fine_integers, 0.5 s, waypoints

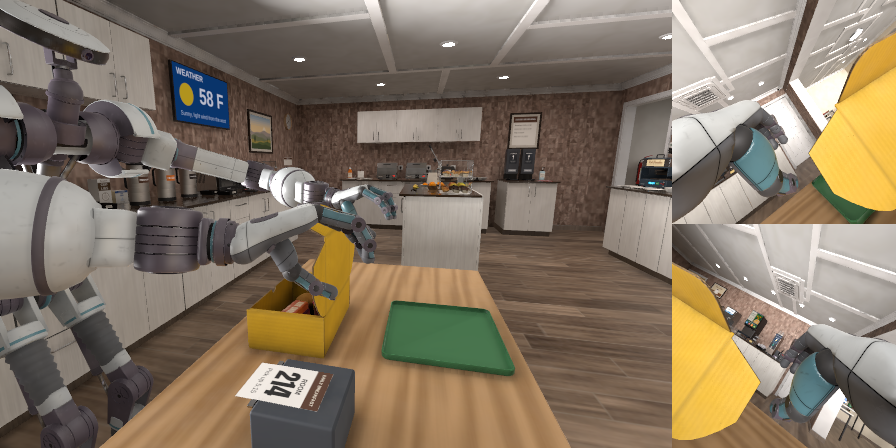R 894 -200 215, 68 30 -67, 61 27 74, 59, tips 21 18 153, 30 98 155, 6 97 154. L 883 225 210, 70 -26 -67, -63 23 -74, 58, tips 22 -19 154, 30 -97 154, 6 -97 155. Base. Camera 1016 -677 379, -27 95 -19, 96 27 0
89428,-19983,21457,13801,21141,9471,5895,2097,1810,15283,3002,9767,15504,586,9724,15423,88347,22494,20978,-14307,20614,-9163,5796,2157,-1900,15359,3006,-9728,15447,559,-9744,15456,0,0,0

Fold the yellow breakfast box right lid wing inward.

88891,-18099,21477,13802,21136,9471,5868,2125,1799,15249,3000,9772,15501,588,9729,15418,87908,20624,21108,-14306,20614,-9166,5840,2170,-1896,15364,3003,-9741,15449,560,-9756,15460,4,12,-2
